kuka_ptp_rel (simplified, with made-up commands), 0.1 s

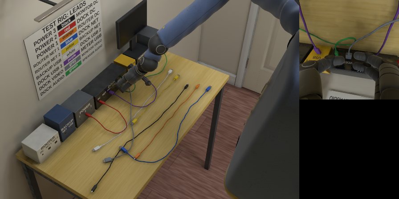R joints 80 45 -123 91 -22 -37 33, 897 -370 60, 61 -9 -79, 1 99 -10, 22, tips 0 -24 159, 15 21 160, -15 21 160. Torso joints 922. Base. Camera -13 810 1370, 39 -61 -69, -84 -55 0

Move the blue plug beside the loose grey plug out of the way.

PTP_REL {A1 0.60, A2 -0.32, A3 0.35, A4 1.83, A5 -3.09, A6 -0.53, A7 2.93}
GRIP(26.5)
